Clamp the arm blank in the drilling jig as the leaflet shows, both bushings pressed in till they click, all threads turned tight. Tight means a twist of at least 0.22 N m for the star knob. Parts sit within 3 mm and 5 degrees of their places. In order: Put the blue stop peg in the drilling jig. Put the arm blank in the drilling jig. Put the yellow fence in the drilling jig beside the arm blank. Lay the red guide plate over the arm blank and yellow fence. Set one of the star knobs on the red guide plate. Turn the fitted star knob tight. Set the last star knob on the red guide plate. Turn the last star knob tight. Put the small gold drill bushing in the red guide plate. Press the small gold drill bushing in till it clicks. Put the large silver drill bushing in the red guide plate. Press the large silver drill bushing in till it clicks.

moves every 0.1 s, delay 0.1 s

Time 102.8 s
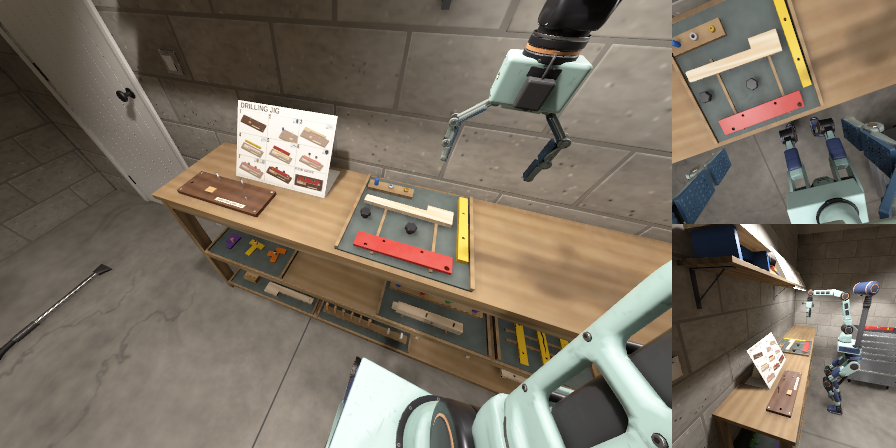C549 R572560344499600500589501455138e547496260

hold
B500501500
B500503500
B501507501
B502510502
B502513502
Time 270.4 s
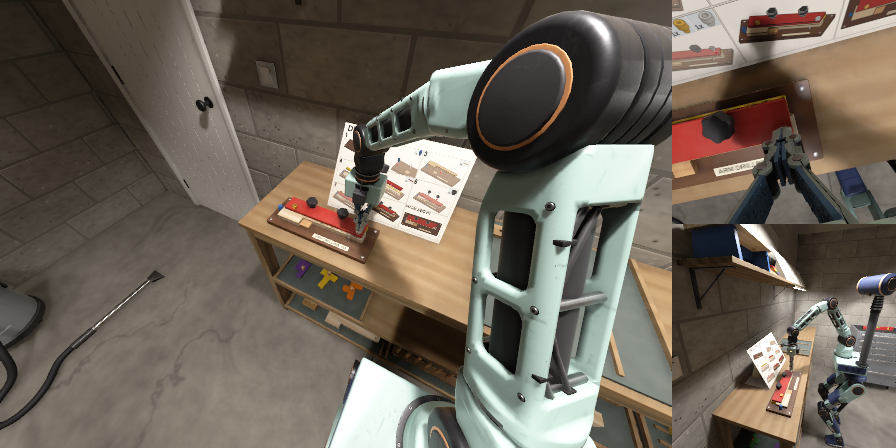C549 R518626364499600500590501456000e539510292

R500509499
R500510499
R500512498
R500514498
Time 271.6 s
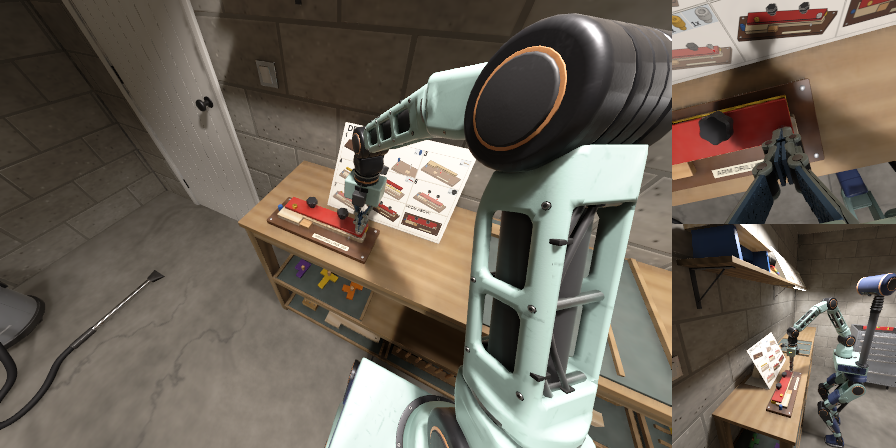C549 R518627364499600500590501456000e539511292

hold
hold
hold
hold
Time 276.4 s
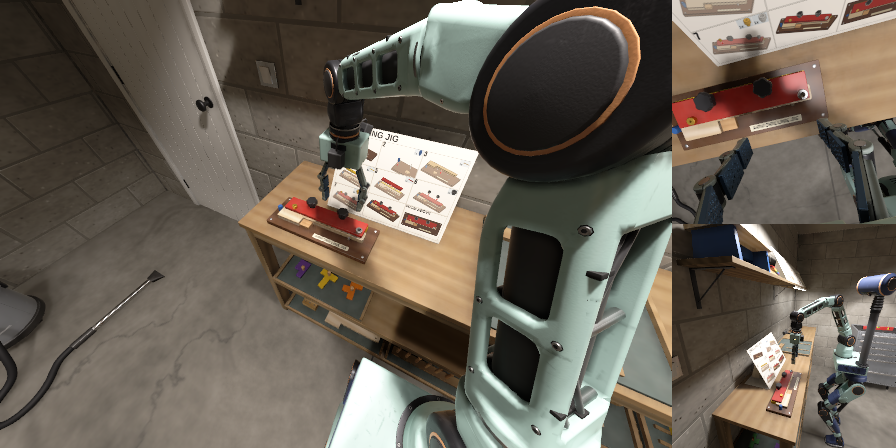C549 R503598363499600499590500456090e534506284

hold
hold
hold
hold
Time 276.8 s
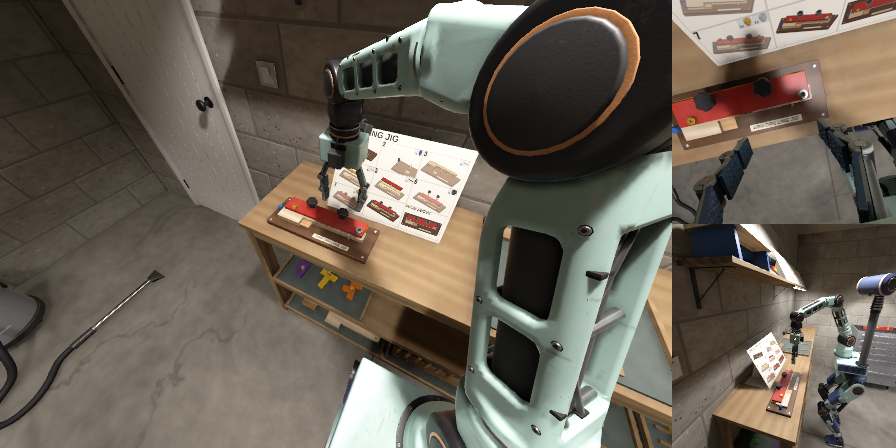C549 R503598363499600499590500456090e534506284

hold
hold
hold
hold
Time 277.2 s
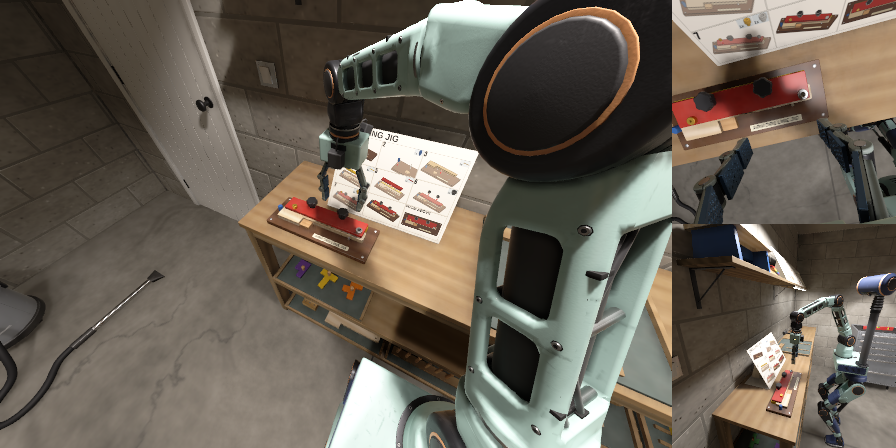C549 R503598363499600499590500456090e534506284

done
